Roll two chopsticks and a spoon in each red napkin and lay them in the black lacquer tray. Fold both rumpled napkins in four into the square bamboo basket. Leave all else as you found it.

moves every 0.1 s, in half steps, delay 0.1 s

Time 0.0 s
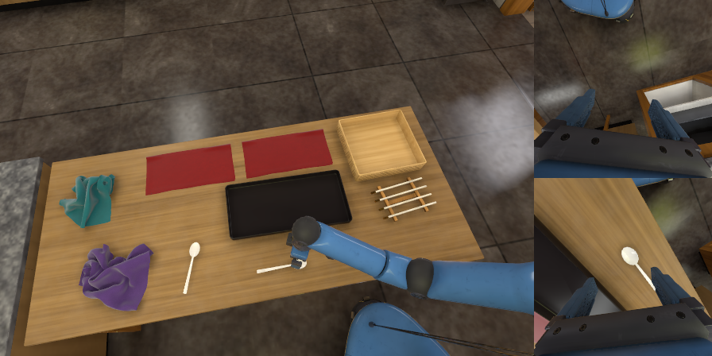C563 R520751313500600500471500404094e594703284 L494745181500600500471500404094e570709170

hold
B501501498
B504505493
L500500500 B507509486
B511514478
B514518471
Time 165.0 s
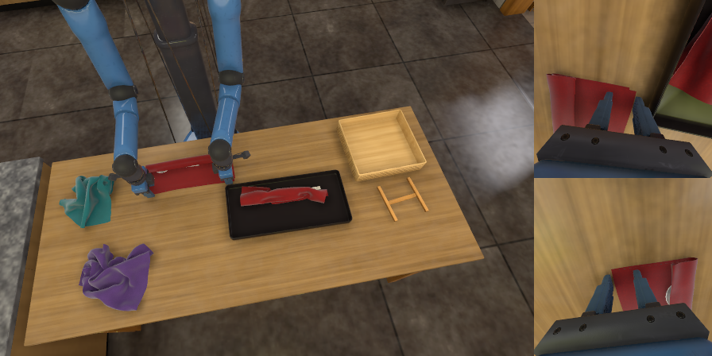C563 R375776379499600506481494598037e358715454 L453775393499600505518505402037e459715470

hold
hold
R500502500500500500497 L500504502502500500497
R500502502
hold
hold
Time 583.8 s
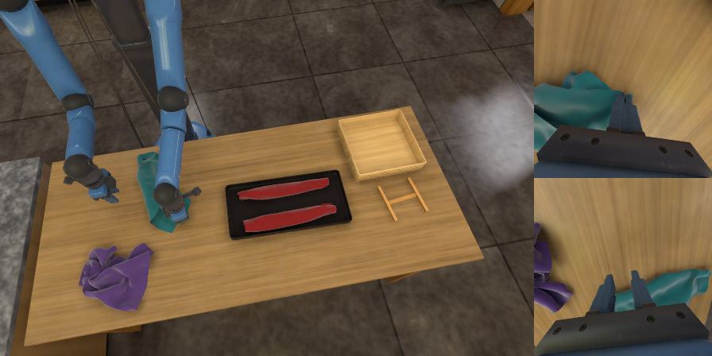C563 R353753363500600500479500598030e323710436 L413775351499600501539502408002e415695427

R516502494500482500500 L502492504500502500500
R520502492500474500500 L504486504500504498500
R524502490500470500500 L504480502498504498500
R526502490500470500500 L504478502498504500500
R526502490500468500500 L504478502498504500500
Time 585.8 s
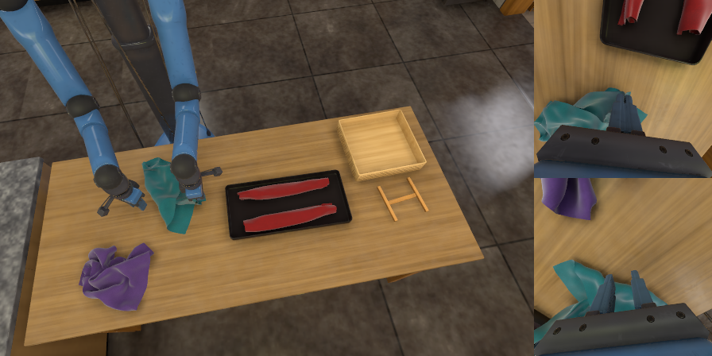C563 R376756356500600500406500535030e336701425 L433751362500600500518500402002e422704440

R500500500
L500498502
hold
hold
L500500500
hold
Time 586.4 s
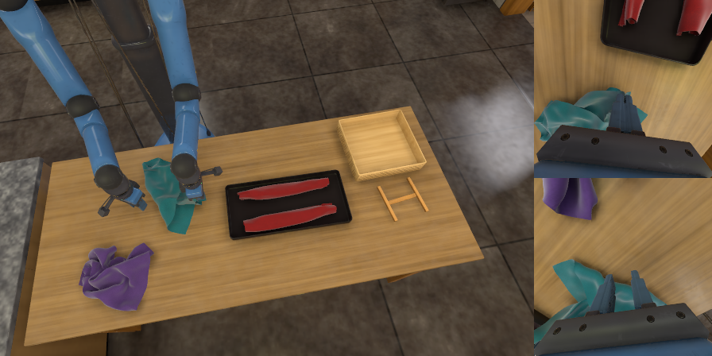C563 R376756356500600500406500534030e336701425 L433751362500600500518500402002e423704440

R500498500 L500498500
Re500514500 Le500512498
Re500526500 L500498500e500524496
Re500532498 Le500530494
Re502532496 Le500530492
Re502532496 Le502530492
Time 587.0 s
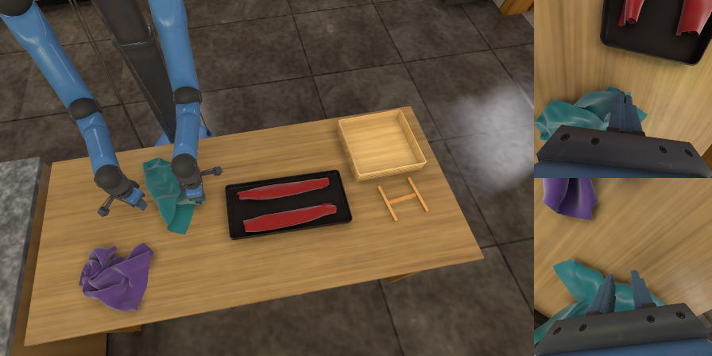C563 R376756356500600500406500534030e336706424 L433751362500600500518500402002e423708440

Re502530496 Le502528492
Re502526496 L500500500e500524494
R500500502e502520498 Le500518494
Re500510498
R500500500
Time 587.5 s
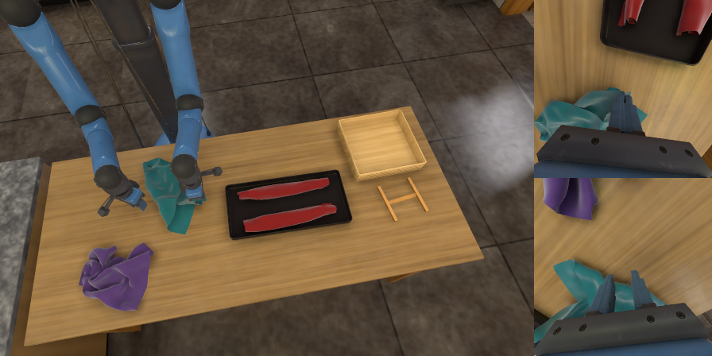C563 R376756356500600500406500534030e337714423 L433751362500600500518500402002e423716438

hold
hold
L500500510498502500500
L502498520496502500500
L504498534492500498500
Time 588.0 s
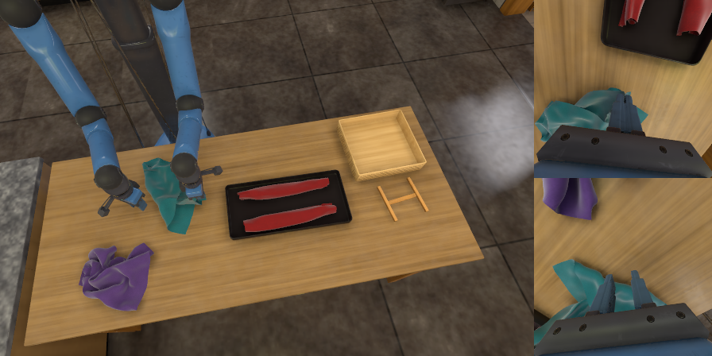C563 R376756356500600500406500534030e337714423 L433751364500600498517498402002e423717440

L504496548488500498500
L505496556486500498500
L505496558486500498500
L505496558488500498500
L505496556488502498500
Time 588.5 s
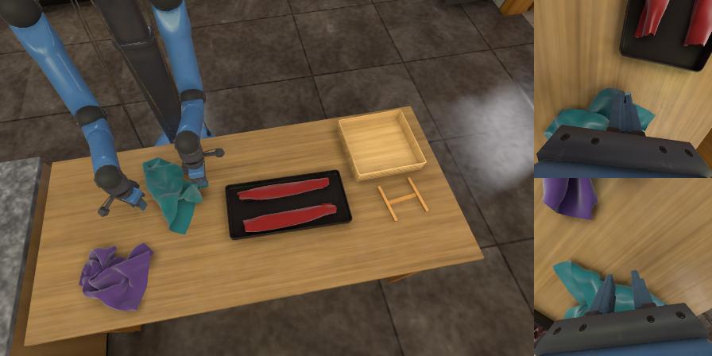C563 R376756356500600500406500534030e337714423 L434750378502599486517486403002e421726458

L505496554488502498500
L505496550488500498500
L504496538490500498500
L502498524
L500498512498500500500
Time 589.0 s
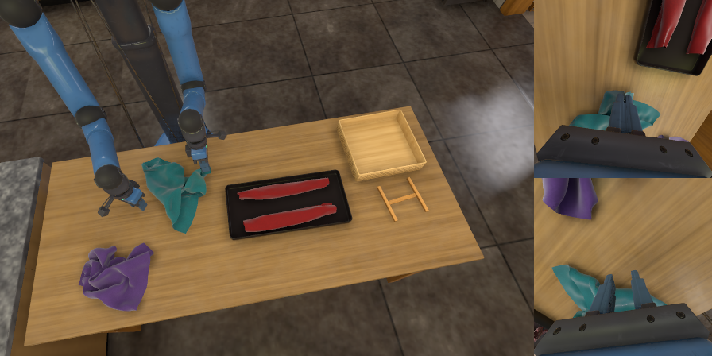C563 R376756356500600500406500534030e337714423 L436749390504597476516476404002e419729473

hold
L500500500
hold
hold
hold
L498500500 B500501500
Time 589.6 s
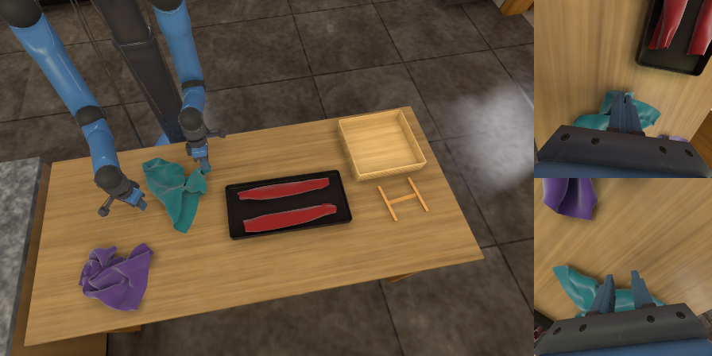C563 R376756356500600500406500534030e337714423 L436748390504597476516476404002e419729473

L494500500 B501503500
L490500502 B501505500
L488500502 B502506500
L484500502 B502508501
L478500502 B503510501
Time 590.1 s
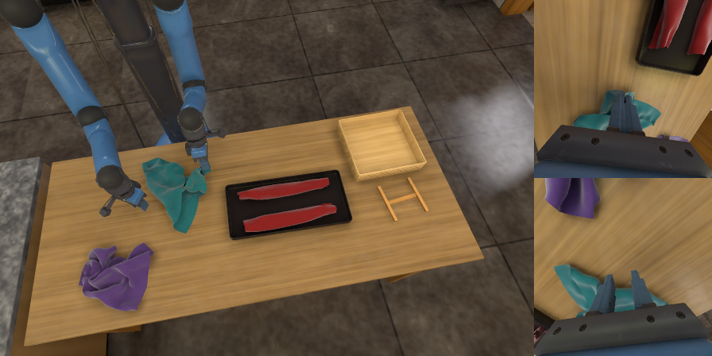C563 R378756355500600500406500534030e340714423 L435748390504597476516476404002e421729474

L474500502 B503512500
L474500502 B503513500
L472500502 B503514501
L470500504 B504514501
L468500504 B504515501
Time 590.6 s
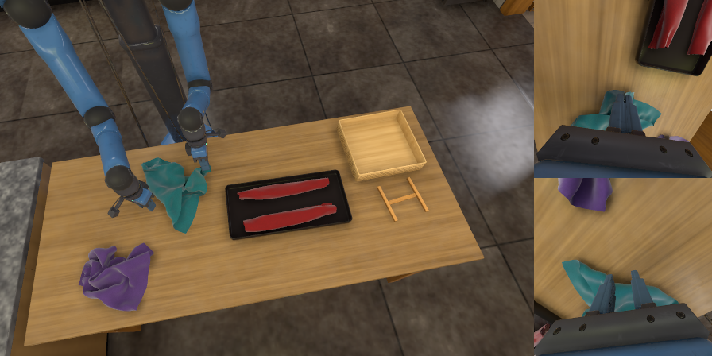C563 R385756355500600500406500534030e345714422 L435749390504597476517476404002e426730475

L468500502500502500500 B504515501
L468500502 B504515500
L468498502 B504515500
L470498502 B504515501
L472500502 B503513501
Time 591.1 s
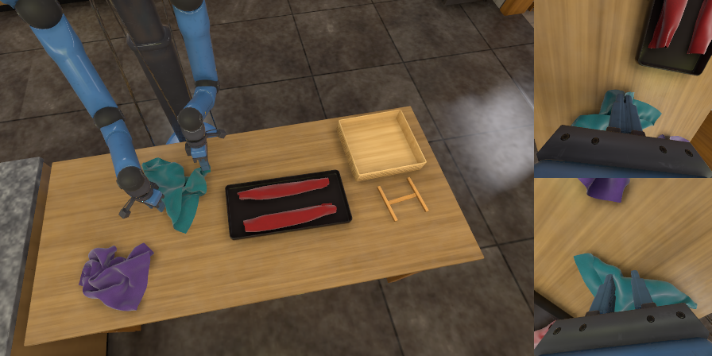C563 R395756354500600500406500534030e356714421 L435749390504597476516476404002e435730475

L474500504 B503512500
L476498504 B503511500
L480498502 B503510501
L484500500 B502508501
L488500500 B501506500
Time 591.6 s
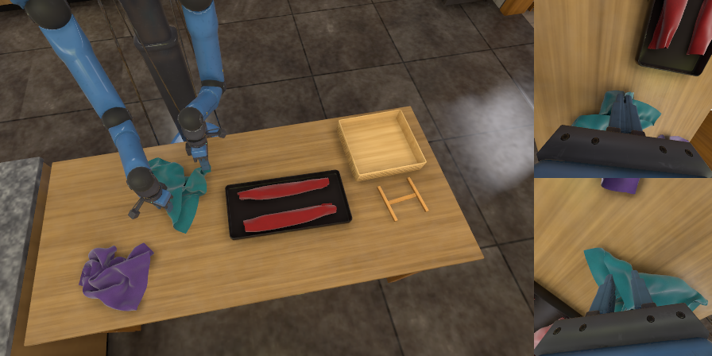C563 R401756354500600500406499534030e362714421 L436749390504597476516476404002e440730474

L490500502 B501504500
L494498502
hold
hold
hold
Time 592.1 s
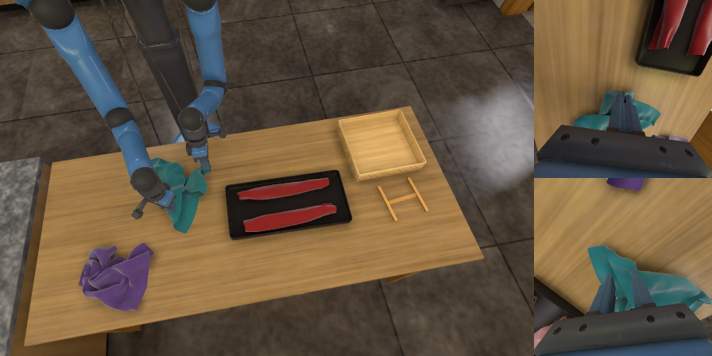C563 R403756354500600500406500534030e363714421 L436749390504597476516476404002e441730474

hold
R502500500500500500495
R504502494
R510508486
R518514474500502500500
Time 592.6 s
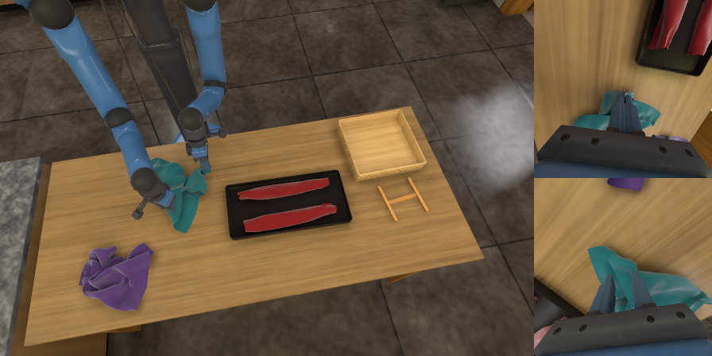C563 R403756353500600500406499534029e364712419 L436749390504597476516476404002e441730474

R526520466500502500495
R530522460
R530524458500502500500
R528526460
R524526468498502500500
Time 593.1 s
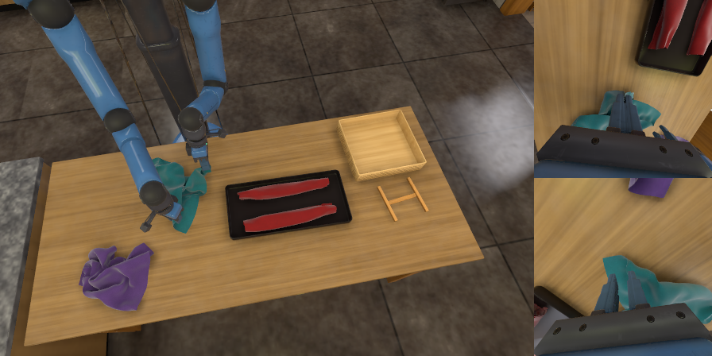C563 R410762344499600501406499535020e369704412 L436749390504597476516476404002e441730474

R516528480
R508530490
R502530496
R500528498500500500500
R500522498
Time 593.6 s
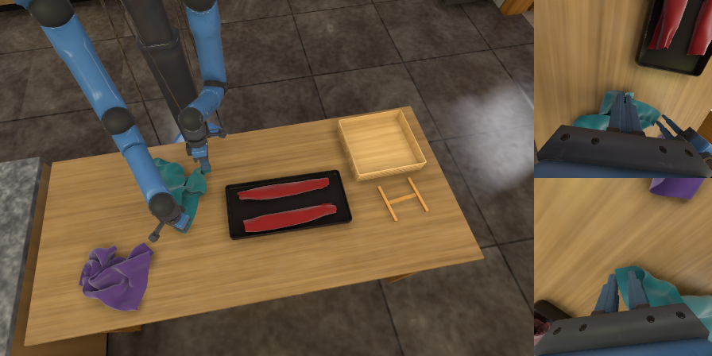C563 R414771339499600501407499536020e374695405 L436749390504597476516476404002e441730474

R500512498
R500506500
hold
hold
hold
hold
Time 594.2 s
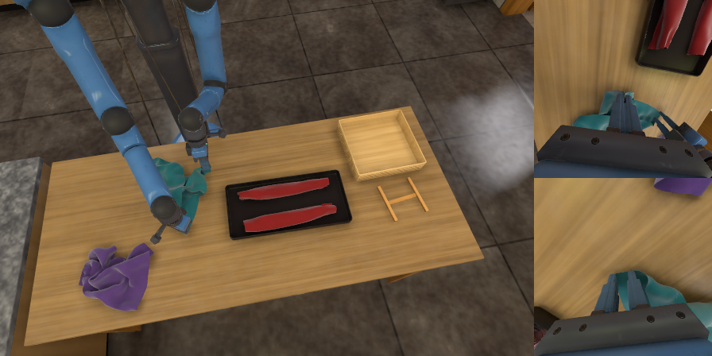C563 R414774338499600501407499536020e374694404 L436749390504597476516476404002e441730474

R496500502500500500519
R494502504
R490502506
R490500506
R490500504
